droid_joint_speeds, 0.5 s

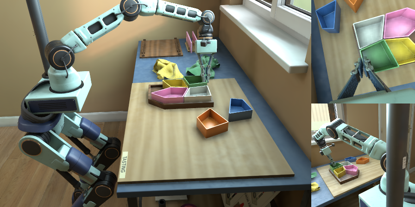R joints -27 62 -29 50 7 77 100, 668 90 79, -2 -32 -95, -100 1 2, 3. Torso joints 242. Base. Camera 435 -1119 642, -1 87 -49, 100 -2 -5

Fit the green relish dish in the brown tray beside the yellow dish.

[0.00, 0.03, 0.01, 0.00, 0.01, -0.04, 0.01, 1.00, 0.000, 0.000, 0.000, 0.000]
